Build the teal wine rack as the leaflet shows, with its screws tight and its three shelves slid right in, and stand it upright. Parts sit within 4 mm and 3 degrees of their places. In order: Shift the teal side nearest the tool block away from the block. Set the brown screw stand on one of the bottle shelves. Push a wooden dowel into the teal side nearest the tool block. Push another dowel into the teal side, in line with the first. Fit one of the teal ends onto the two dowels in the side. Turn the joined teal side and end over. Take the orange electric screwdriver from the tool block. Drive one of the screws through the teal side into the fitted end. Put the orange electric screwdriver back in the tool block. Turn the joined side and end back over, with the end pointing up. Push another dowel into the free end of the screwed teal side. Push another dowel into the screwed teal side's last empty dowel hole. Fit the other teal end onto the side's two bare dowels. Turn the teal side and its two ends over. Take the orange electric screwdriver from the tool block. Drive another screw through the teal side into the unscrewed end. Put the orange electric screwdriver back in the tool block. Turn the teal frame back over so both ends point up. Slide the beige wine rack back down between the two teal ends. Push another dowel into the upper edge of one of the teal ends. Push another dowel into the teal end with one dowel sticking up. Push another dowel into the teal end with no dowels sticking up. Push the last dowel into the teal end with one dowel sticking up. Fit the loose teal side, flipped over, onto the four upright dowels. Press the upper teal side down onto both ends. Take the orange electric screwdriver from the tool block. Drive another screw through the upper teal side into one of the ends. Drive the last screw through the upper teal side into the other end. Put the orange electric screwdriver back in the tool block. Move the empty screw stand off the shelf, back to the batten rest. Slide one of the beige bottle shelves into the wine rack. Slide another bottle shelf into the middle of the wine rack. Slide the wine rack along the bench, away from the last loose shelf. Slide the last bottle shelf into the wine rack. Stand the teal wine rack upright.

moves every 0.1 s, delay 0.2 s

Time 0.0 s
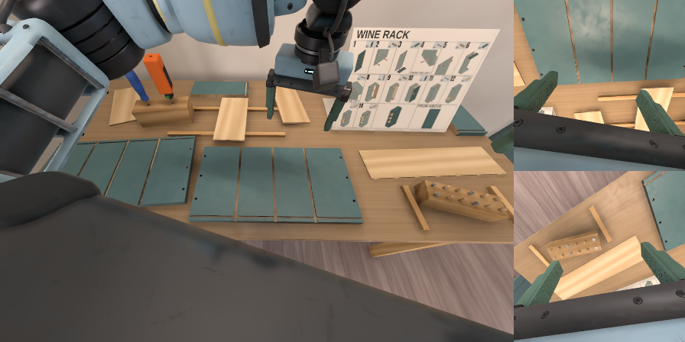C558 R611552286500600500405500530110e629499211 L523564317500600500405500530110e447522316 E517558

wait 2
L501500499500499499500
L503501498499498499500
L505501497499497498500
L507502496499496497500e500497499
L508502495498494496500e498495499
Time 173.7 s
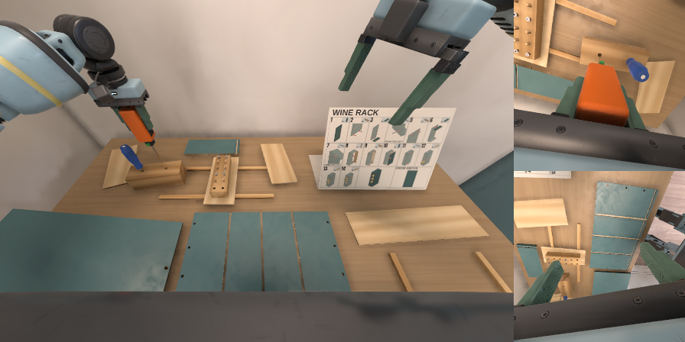C550 R549538316483598494535500406108e611526283 L416578354500600500401500490042e389539284 E500550

hold
hold
hold
L501500499
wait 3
L506499499500502500500
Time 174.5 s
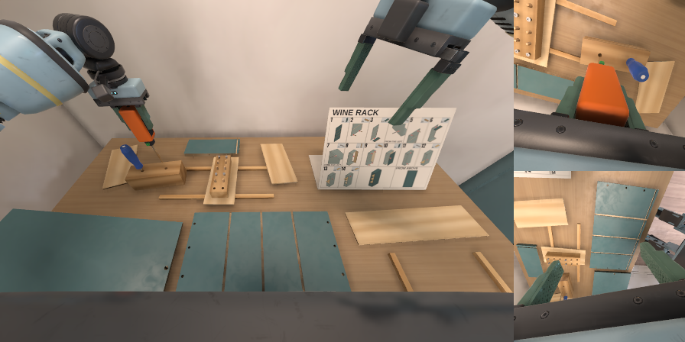C550 R549538316483598494535500406108e611526283 L416578354500600500401500490042e389539284 E500550

L514499499500503500500
L527498497500506500500
L538498496500508500500
L544499495500509500500
L546499495499509500500e519498512
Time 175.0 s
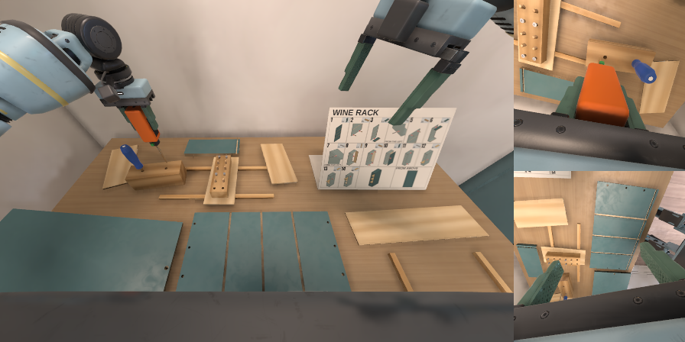C550 R549538316484598494535500406108e611526283 L424578353500600500400500496042e392539286 E500550

L546499495500509500500e520496512
L546499496500509500500e521497511
L546499495500510500500
L544500495500510500500
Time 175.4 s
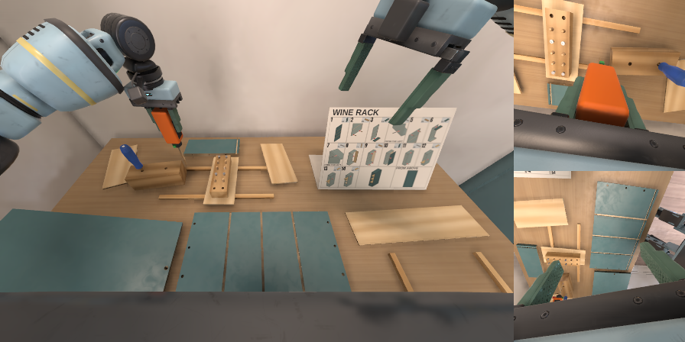C550 R549538316484598494535500406108e611526283 L444578351500600500400500510042e400538291 E500550

L538504496500508499500
L529511497500506499500
L517514498500503500500
L507512499
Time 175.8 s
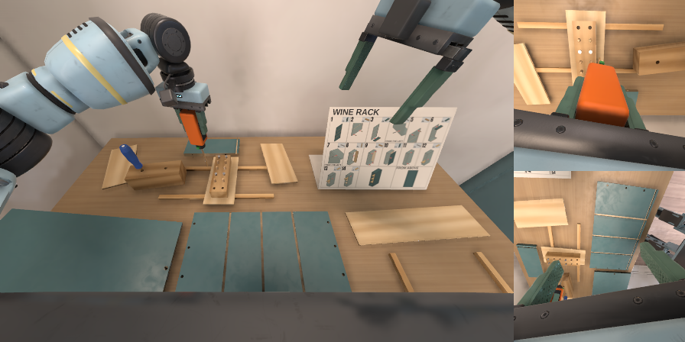C550 R549537316483598494535500406108e611526283 L461579349500600500403500523042e409540295 E500550

hold
L500501500
hold
hold
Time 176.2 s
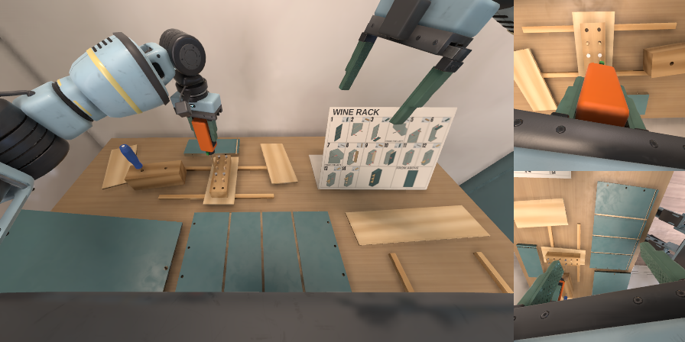C550 R549537316483598494535500406108e611526283 L464584349500600500403500524042e410541295 E500550

L499502499
L499505498
L499507498
L500507498
L500506499
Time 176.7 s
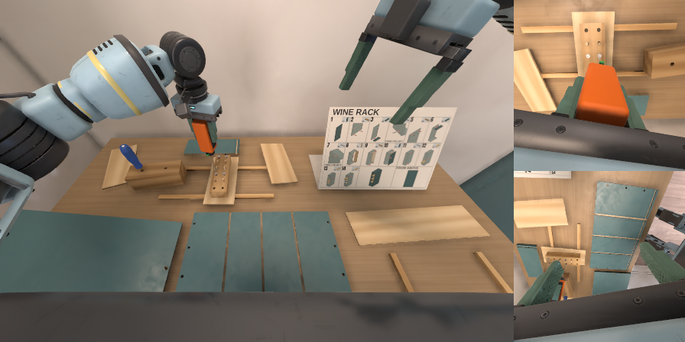C550 R549537316483598494535500406108e611526283 L464585348500600500403500524042e409543295 E500550

L500505500
L500507500
L500508500
L500506500
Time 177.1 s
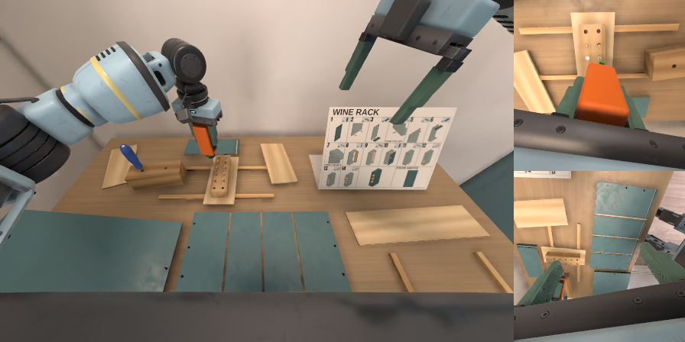C550 R549537316483598494535500406108e611526283 L464587348500600500403500524042e409544295 E500550

L500507500
hold
hold
hold
